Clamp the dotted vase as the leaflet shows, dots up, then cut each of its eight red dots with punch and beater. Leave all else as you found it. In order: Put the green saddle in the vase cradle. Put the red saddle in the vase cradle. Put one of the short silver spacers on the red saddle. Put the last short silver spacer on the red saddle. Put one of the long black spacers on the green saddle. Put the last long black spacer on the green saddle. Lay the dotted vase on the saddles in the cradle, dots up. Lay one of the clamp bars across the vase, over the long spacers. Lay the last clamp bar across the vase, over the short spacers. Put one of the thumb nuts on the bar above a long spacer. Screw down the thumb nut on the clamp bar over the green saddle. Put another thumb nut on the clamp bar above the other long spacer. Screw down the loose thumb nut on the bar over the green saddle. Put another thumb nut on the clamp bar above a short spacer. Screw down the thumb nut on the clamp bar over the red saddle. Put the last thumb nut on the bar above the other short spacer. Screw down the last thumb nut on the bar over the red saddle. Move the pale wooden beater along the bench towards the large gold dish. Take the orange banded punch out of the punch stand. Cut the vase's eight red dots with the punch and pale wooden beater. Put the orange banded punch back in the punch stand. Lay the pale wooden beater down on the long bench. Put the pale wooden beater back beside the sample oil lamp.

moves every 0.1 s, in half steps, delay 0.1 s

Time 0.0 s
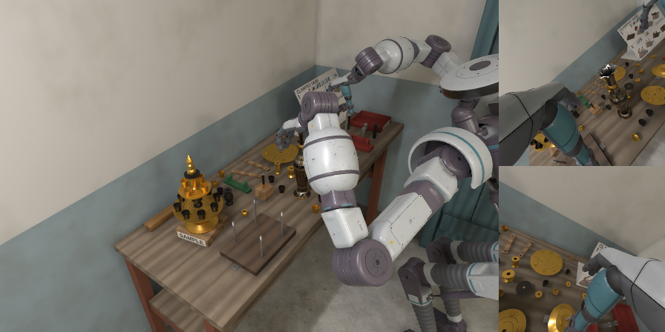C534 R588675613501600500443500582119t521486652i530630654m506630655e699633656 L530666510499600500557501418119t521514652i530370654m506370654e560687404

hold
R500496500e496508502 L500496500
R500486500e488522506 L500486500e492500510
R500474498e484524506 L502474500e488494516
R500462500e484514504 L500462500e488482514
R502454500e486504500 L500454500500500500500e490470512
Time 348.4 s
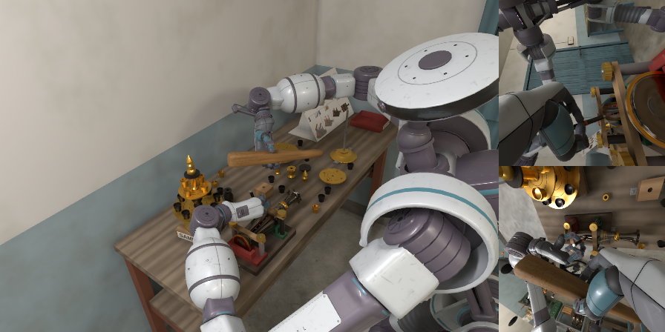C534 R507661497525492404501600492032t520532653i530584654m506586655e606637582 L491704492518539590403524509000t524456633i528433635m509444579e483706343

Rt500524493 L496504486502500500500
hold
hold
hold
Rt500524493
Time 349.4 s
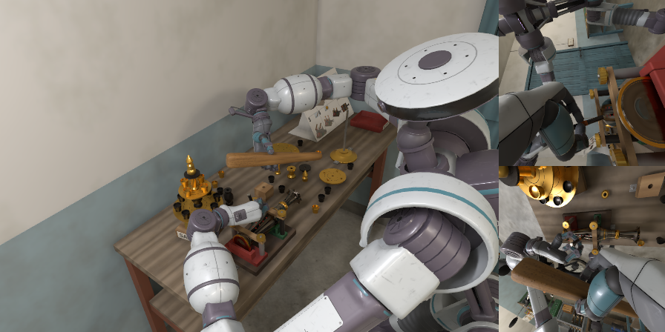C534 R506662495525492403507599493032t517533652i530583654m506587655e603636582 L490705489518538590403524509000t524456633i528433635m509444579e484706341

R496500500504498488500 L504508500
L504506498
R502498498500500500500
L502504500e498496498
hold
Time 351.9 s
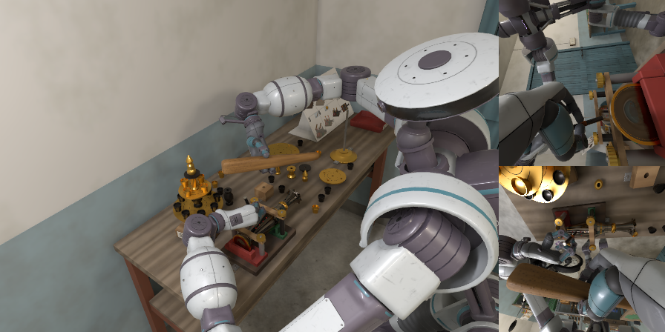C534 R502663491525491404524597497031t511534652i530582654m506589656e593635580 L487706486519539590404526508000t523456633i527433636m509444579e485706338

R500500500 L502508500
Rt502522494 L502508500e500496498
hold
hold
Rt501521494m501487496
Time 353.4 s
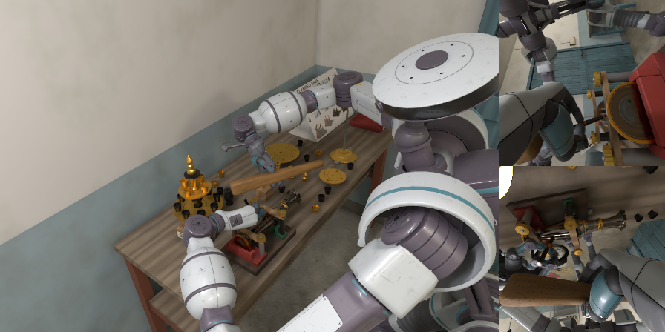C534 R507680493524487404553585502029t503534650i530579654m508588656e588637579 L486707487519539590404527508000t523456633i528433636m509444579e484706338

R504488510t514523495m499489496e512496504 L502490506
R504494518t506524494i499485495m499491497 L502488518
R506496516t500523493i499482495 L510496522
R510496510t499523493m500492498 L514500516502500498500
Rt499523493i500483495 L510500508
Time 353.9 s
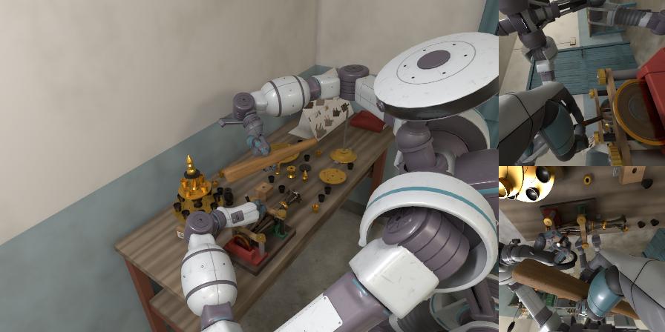C534 R504663495525490404535594499031t513533652i530583654m506587655e592634580 L488706489519539590404527508000t524456633i528433635m509444579e484706340

hold
Rt501522494m501489497 L500500500
hold
hold
R502498502500500502500 L500500502
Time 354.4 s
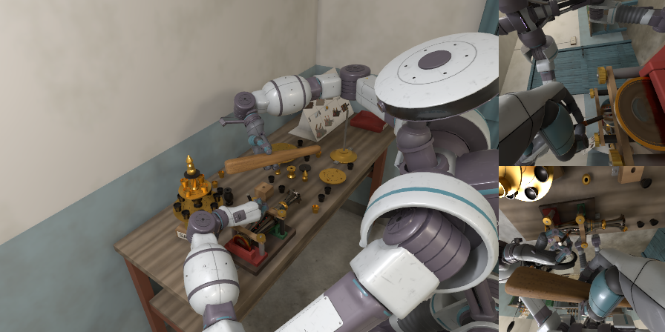C534 R504663495525490404535594499030t507534651i531581654m507589656e593634580 L489706490519538591404527508000t524456633i528433635m509444579e484707341

R502498502500500504500
R500498502500500504500 L500502502
R500498502500500504500 L500504502
L502506500
L502506500
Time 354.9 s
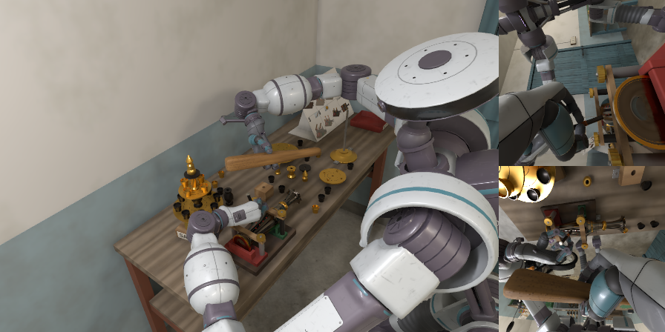C534 R504662496525491404532595499030t506534651i531581654m507589656e593634580 L489706490519538591404527509000t524456633i528433635m509444579e485707342

hold
hold
hold
R492500508496502492500t505521495i499487496
R496524512497502476500
R542636505507496438500e472542491
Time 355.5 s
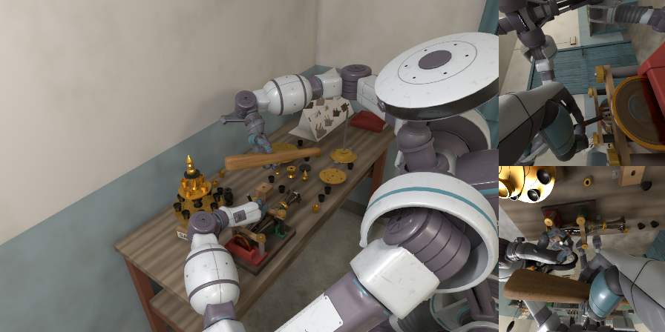C534 R504662497524489404534594498030t506534651i531581654m507589656e593634580 L489706490519538591404527509000t524456633i528433635m509444579e485708342

R580712494514490418500e472564489
R522554498502498480500e494518498 L500504500
R438340507489506556500e516450508
R440312507493506564500t522522496i499491497m498486495e518436508 L502494498500500502500
R488418500501502530500t516523495m499488496 L502490498
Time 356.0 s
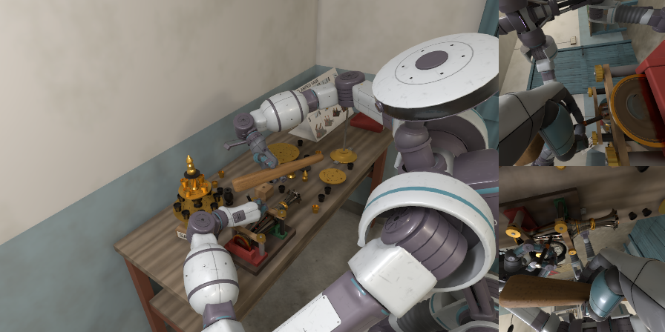C534 R506672498522485404551586498030t504534651i530579653m507589656e591637579 L489707491519538591404527508000t524456633i528433635m509444579e484708342

R508486504 L504488506502500502500
R510494512500498502500t505523494i499484496m500491497 L508490516504500502500
R512496510502498502500t500523493i499483495 L512496518504500502500e500502508
R512494504t498523493 L514498514504500502500e502502506
R510494500502500502500 L512498506
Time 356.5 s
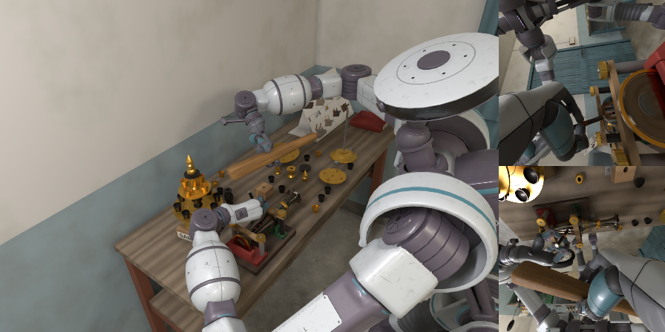C534 R506662500524489404539592500031t513533652i530583654m506587656e594633580 L491705493518536591404526509000t524456633i528433635m509444579e484708343

Rt500522494m501490497 L506500500502500500500
hold
R498500500 L498500500
hold
hold
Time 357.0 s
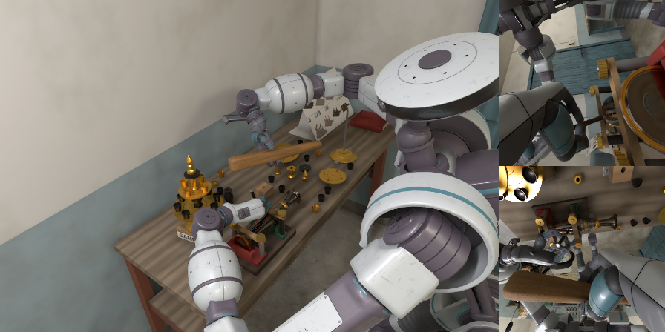C534 R507662500525490404538593500030t506534651i530581654m507589656e595633580 L492705494518535592404525509000t524456633i528433635m509444579e485708344

hold
R502498498
hold
R500498500
hold
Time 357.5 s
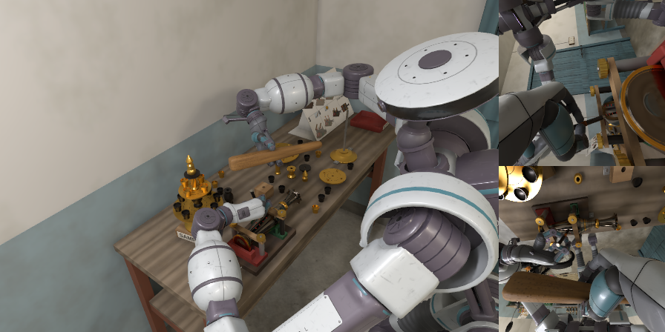C534 R507662499525490404538593500030t506534651i530581654m507589656e596633580 L492705494518535592404525509000t524456633i528433635m509444579e485708344

hold
R500498504
R500498508502500500500 L502500498
R500498510 L502502498
R500500508502498500500 L502506500
L502508500
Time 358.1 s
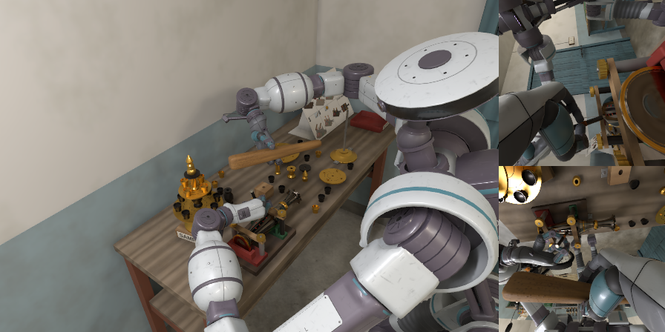C534 R507661501525491403538593501030t506534651i530581654m507589656e596633580 L492705493518535592404525509000t524456633i528433635m509444579e485708343

R500498502 L502506500
L502504500
hold
hold
R500500500
hold
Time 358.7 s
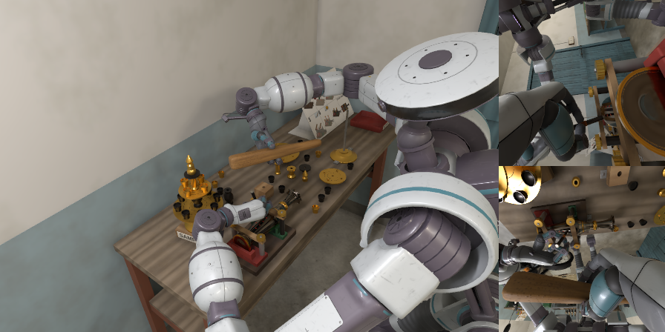C534 R507661501525492404538593502030t506534651i530581654m507589656e595632580 L493706493518535592404525509000t524456633i528433635m509444579e485709344

hold
R546634499515496454500e486534496
R578726498524492421500e470560491
R524570499505498476500i500488496e492522498
R446336501485504556500e524452507 L498502502
R460316487491504568500t522522496i499491497m498486495e536438509 L502496498
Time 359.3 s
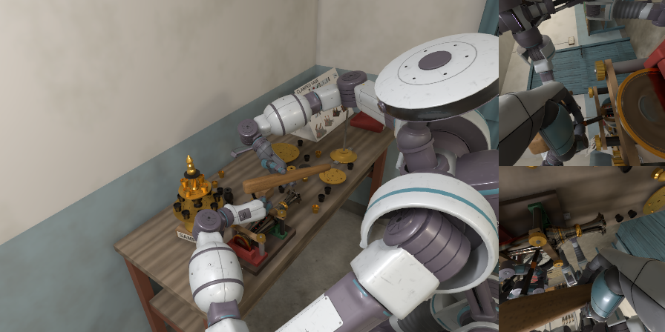C534 R515685501525491404561579509028t499535650i530577653m508590656e593640580 L492706494518535592404525509000t523456633i528433635m509444579e485709343

R515426468505500542500t516523495m499488496 L504488494502500502500
R541498465510500522500 L508488492506498510500
R541506471512498520500t505523494i500484496m501490497 L514492490512498518500
R541506471514498520500t500523493i500482495m501492497 L520496486516498522500e513502466
R545504467514498520500t498523493 L524496481519498524500e515502464
